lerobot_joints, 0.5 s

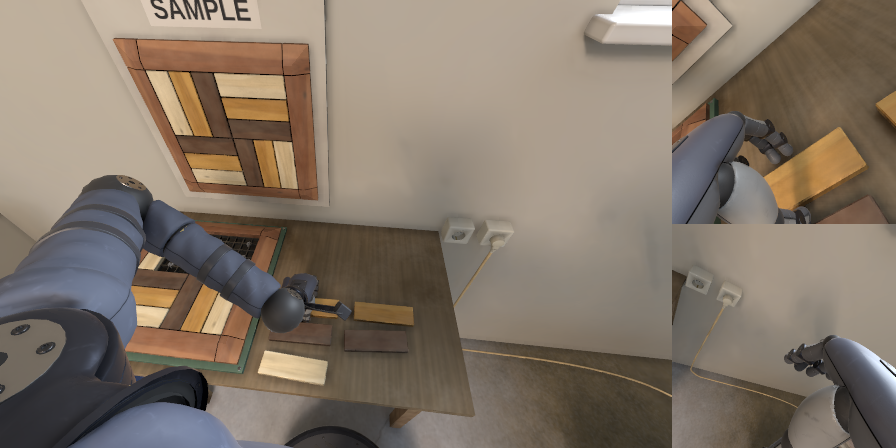R joints 102 95 -69 134 -91 86 -141, 381 -360 385, 0 0 -100, 100 0 0, 96, tips 15 -12 123, 21 106 124, 4 106 125, -13 107 122, -28 104 102. L joints 70 52 -123 129 10 -82 122, 386 222 20, 2 1 -100, -94 -33 -2, 53, tips 15 -12 124, 24 -80 126, 6 -81 125, -10 -40 66, -22 -40 59. Torso joints 763. Base. Head 24 47. Camera 123 33 654, 62 28 -73, 41 -91 0
{"right_j1.pos": 101.7, "right_j2.pos": 94.7, "right_j3.pos": -69.0, "right_j4.pos": 133.6, "right_j5.pos": -91.4, "right_j6.pos": 85.6, "right_j7.pos": -140.7, "right_grip.pos": 100, "right_thumb_x.pos": 14.9, "right_thumb_y.pos": -12.0, "right_thumb_z.pos": 123.1, "right_index_x.pos": 21.1, "right_index_y.pos": 105.6, "right_index_z.pos": 124.2, "right_middle_x.pos": 3.9, "right_middle_y.pos": 106.3, "right_middle_z.pos": 125.3, "right_ring_x.pos": -12.5, "right_ring_y.pos": 106.7, "right_ring_z.pos": 121.6, "right_little_x.pos": -28.1, "right_little_y.pos": 104.4, "right_little_z.pos": 102.2, "left_j1.pos": 70.3, "left_j2.pos": 51.9, "left_j3.pos": -122.5, "left_j4.pos": 129.1, "left_j5.pos": 10.4, "left_j6.pos": -81.7, "left_j7.pos": 121.7, "left_grip.pos": 55, "left_thumb_x.pos": 15.0, "left_thumb_y.pos": -12.5, "left_thumb_z.pos": 124.4, "left_index_x.pos": 24.2, "left_index_y.pos": -80.5, "left_index_z.pos": 125.8, "left_middle_x.pos": 6.1, "left_middle_y.pos": -80.6, "left_middle_z.pos": 125.3, "left_ring_x.pos": -9.7, "left_ring_y.pos": -39.9, "left_ring_z.pos": 65.7, "left_little_x.pos": -21.8, "left_little_y.pos": -39.6, "left_little_z.pos": 59.0, "t1.pos": 763.0, "forward.pos": 0.0, "left.pos": 0.0, "turn_left.pos": 0.0, "pan.pos": 24.0, "tilt.pos": 47.0}

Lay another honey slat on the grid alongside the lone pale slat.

{"right_j1.pos": 101.7, "right_j2.pos": 94.7, "right_j3.pos": -69.0, "right_j4.pos": 133.5, "right_j5.pos": -91.5, "right_j6.pos": 85.6, "right_j7.pos": -140.7, "right_grip.pos": 100, "right_thumb_x.pos": 14.9, "right_thumb_y.pos": -12.0, "right_thumb_z.pos": 123.1, "right_index_x.pos": 21.1, "right_index_y.pos": 105.6, "right_index_z.pos": 124.3, "right_middle_x.pos": 3.9, "right_middle_y.pos": 106.3, "right_middle_z.pos": 125.3, "right_ring_x.pos": -12.6, "right_ring_y.pos": 106.7, "right_ring_z.pos": 121.6, "right_little_x.pos": -28.2, "right_little_y.pos": 104.3, "right_little_z.pos": 102.2, "left_j1.pos": 69.8, "left_j2.pos": 51.8, "left_j3.pos": -122.6, "left_j4.pos": 128.8, "left_j5.pos": 10.0, "left_j6.pos": -81.6, "left_j7.pos": 121.9, "left_grip.pos": 35, "left_thumb_x.pos": 15.1, "left_thumb_y.pos": -24.7, "left_thumb_z.pos": 124.4, "left_index_x.pos": 24.2, "left_index_y.pos": -67.5, "left_index_z.pos": 125.8, "left_middle_x.pos": 6.1, "left_middle_y.pos": -68.6, "left_middle_z.pos": 125.3, "left_ring_x.pos": -9.7, "left_ring_y.pos": -40.1, "left_ring_z.pos": 65.2, "left_little_x.pos": -21.4, "left_little_y.pos": -39.5, "left_little_z.pos": 58.3, "t1.pos": 763.0, "forward.pos": 0.0, "left.pos": 0.0, "turn_left.pos": 0.0, "pan.pos": 24.0, "tilt.pos": 47.0}
